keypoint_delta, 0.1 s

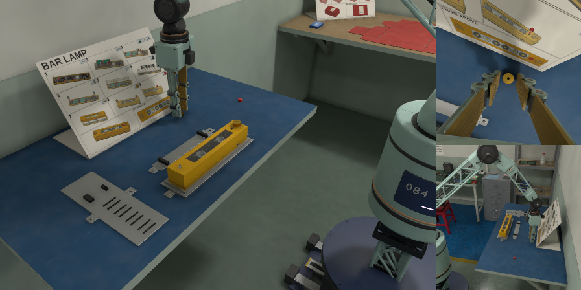R -133 590 1066, 0 100 0, 37 0 93, 39. Base. Camera 1408, 0 58 82, 100 0 0

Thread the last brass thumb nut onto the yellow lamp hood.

R500506500500500500500500500 B500500500
